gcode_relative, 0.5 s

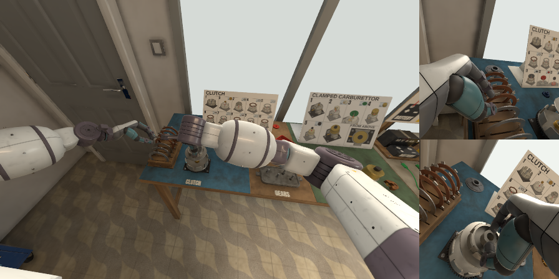R 612 117 132, 0 0 -100, 100 0 0, 11, tips 24 36 133, 26 78 135, 9 55 80. L 658 371 129, 6 -71 -70, -100 -4 -4, 13, tips 21 -42 154, 30 -75 154, 6 -75 154. Base. Head 6 46. Camera 184 8 647, 69 8 -72, 11 -99 0

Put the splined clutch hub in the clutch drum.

T1 G91 G1 X-0.8 Y-1.3 Z-13.4 A1.6 B0.3 C-2.0 S0.0
